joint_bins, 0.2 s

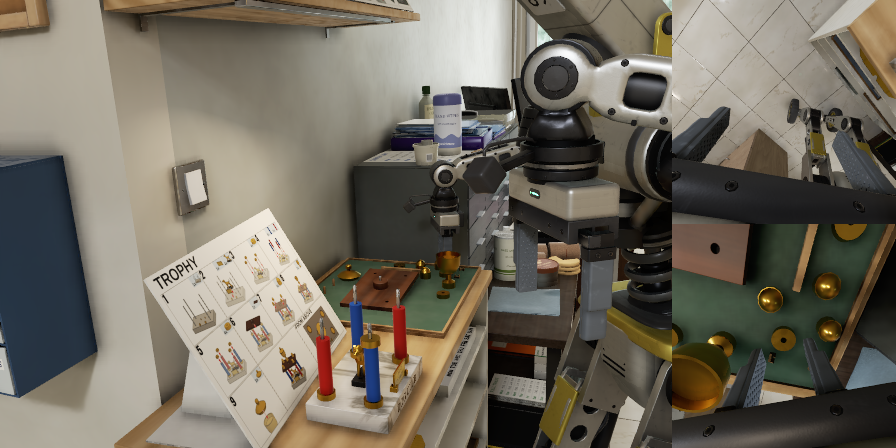R joints 104 132 -120 116 73 -77 -5, 141 -531 58, 0 0 -100, -11 -99 0, 42. L joints 139 77 -119 117 -72 102 -140, 342 344 305, 0 0 -100, 0 -100 0, 110. Torso joints 436. Base. Camera 629 843 535, -15 -96 -25, -98 17 -6

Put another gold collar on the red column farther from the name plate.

135 126 111 121 120 138 128 97 128 128 128 128 128 128 128 255 128 128 128 128
